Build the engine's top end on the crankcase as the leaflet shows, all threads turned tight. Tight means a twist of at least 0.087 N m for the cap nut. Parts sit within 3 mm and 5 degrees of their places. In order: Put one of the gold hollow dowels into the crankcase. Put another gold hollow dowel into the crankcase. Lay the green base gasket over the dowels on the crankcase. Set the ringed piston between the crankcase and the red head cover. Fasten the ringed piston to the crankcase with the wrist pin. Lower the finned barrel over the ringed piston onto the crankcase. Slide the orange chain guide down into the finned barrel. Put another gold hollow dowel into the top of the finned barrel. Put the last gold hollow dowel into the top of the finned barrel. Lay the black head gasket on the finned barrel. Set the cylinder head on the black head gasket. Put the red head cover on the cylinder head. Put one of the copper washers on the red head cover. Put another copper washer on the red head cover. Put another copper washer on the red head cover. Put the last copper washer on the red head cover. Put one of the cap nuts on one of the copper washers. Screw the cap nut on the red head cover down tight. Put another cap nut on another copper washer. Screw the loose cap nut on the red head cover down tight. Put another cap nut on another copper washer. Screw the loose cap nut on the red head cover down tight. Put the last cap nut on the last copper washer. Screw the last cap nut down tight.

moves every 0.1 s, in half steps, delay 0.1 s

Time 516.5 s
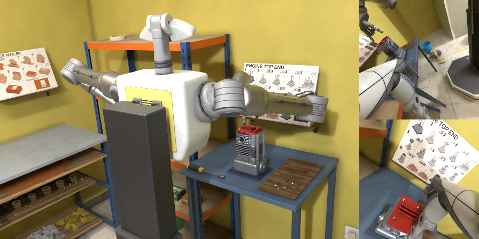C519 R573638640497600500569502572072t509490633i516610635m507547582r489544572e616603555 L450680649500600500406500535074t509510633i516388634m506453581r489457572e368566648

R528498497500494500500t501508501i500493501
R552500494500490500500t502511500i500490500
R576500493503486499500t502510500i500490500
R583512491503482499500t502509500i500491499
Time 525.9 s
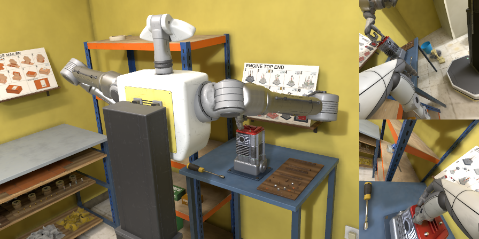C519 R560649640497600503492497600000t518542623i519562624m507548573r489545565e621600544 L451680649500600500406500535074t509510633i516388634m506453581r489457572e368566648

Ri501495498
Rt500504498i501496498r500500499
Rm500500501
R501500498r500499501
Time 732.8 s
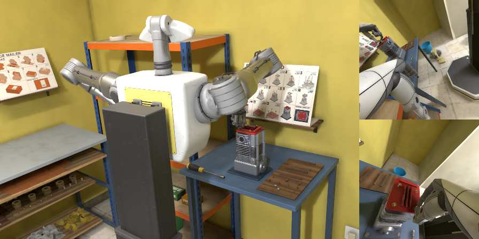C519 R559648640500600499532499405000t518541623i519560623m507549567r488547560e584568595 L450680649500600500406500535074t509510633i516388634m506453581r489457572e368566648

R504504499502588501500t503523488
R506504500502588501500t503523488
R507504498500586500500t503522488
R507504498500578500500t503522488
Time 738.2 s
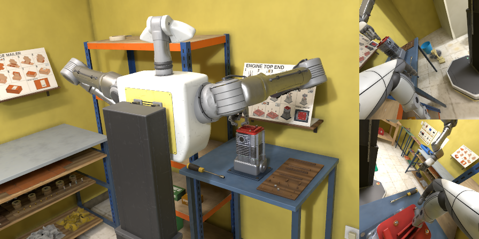C519 R560646641500600500401500515004t517536623i519565624m507547580r489544572e615573564 L450680649500600500406500535074t509510633i516388634m506453581r489457572e368566648

R501506498
R501510496
R499512496
R499508496
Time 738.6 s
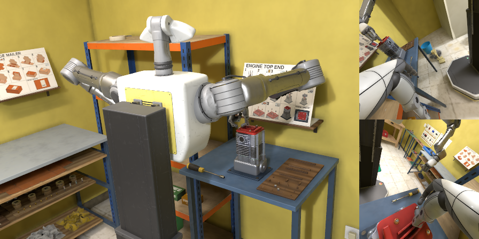C519 R560649641500600499401500512004t517536623i519565624m507547580r489544572e615574565 L450680649500600500406500535074t509510633i516388634m506453581r489457572e368566648

hold
R501500498
Rt501503500i500497500
Rt501506500i500495500
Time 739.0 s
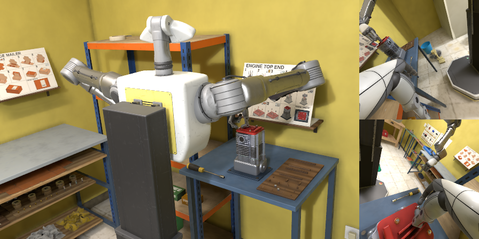C519 R560649641500600499401500512003t517536623i519565624m507547580r489544572e614575565 L450680649500600500406500535074t509510633i516388634m506453581r489457572e368566648

Ri500495500
Rt501506500i501494500
Rt500502499i500498499
Rt500505497i501494496m500500499r500500498
Rt501507497i501492496m500500498
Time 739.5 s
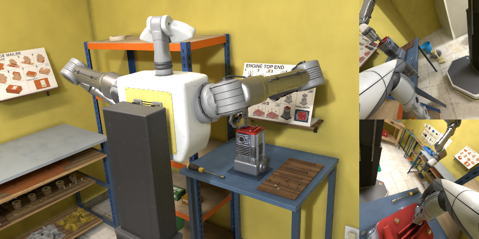C519 R560649641500600499401500512000t518541622i519561624m507547580r489544571e614575565 L450680649500600500406500535074t509510633i516388634m506453581r489457572e368566648

Ri501493497m500500497r500500497
Rt500507498m500500497
Rt501508498i502492497r500500498
R501500496502504501500t501509497i502491496m500500498r500501498
R501500496502518501500
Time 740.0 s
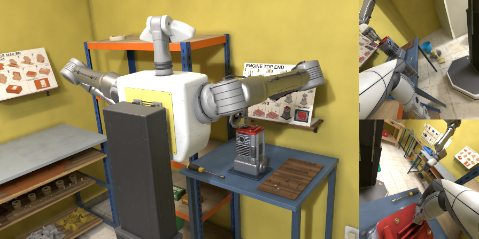C519 R560649641500600499401500512000t518542623i519561624m507547576r489544568e615575565 L450680649500600500406500535074t509510633i516388634m506453581r489457572e368566648

R501500496500530500500t501510496i501489495m500500498r500501498
R502500494500536500500t501511496
R502500494500538500500t502512495i502488494m500501498e511480480
R501500496500538500500t501513495r500500499
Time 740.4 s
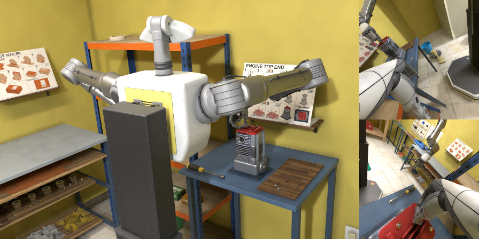C519 R560649641500600499406500534000t518541623i519561624m507547574r489545566e617571561 L450680649500600500406500535074t509510633i516388634m506453581r489457572e368566648

R501502496502536501500t502514494i503487493
R500502494502522501500t502515494i502486493m500500499r500500499
R500502494t502516493i502485492r500500499
Rt502517493m500500498r500500499
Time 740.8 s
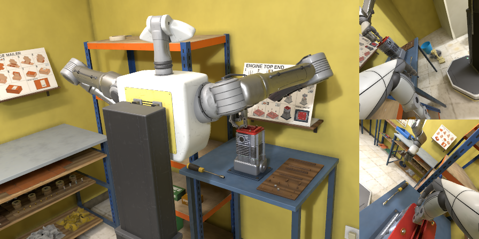C519 R560649641500600500415500552000t518541623i520561624m507548573r489545565e618567558 L450680649500600500406500535074t509510633i516388634m506453581r489457572e368566648

Rt502517492i502484491r500500499
Rt503518491i501483490
Rt502519491i499482489m500500499r500501499
hold
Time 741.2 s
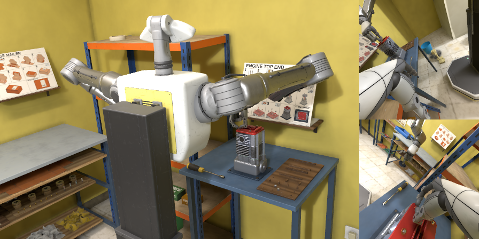C519 R560649640499600500415500552000t518541623i522561625m507548571r489545564e618568558 L451680649500600500406500535074t509510633i516388634m506453581r489457572e368566648

Rt503521490m500500499r500501499
Rt503521489i502480488m500500499r500500499
Rt504522489
Rt504523489i502479487m500500499r500500499
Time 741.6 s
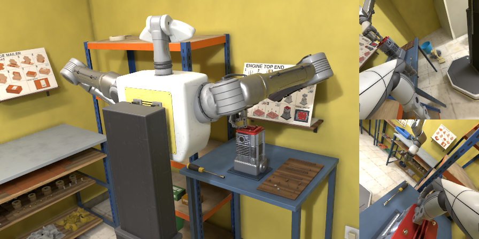C519 R560649640500600500415500552000t518541623i521561625m507548570r489546563e618568558 L450680649500600500406500535074t509510633i516388634m506453581r489457572e368566648

hold
Rt504524488i503478486m500501499r500501499
Rt504525487m500501499r500501499
R501500498500500500500
hold
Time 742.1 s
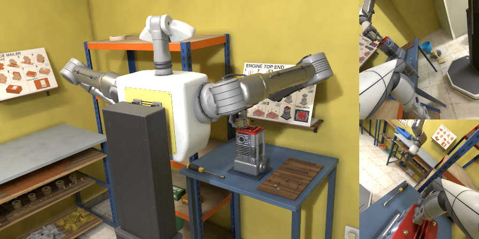C519 R560649640500600500414500552000t518541623i520561625m507549569r489547561e618568558 L450680649500600500406500535074t509510633i516388634m506453581r489457572e368566648

hold
hold
R501498496500500500500
hold
hold
